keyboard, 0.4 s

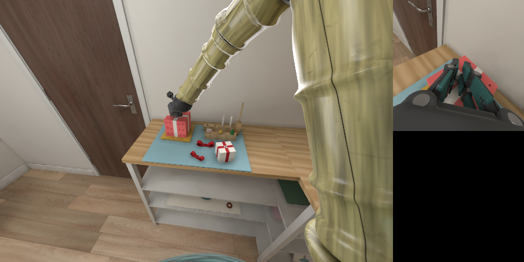R -142 366 719, -36 56 75, 90 0 43, 11. Camera 543, 0 58 81, 100 0 0

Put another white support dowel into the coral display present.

> f3 s1 x2
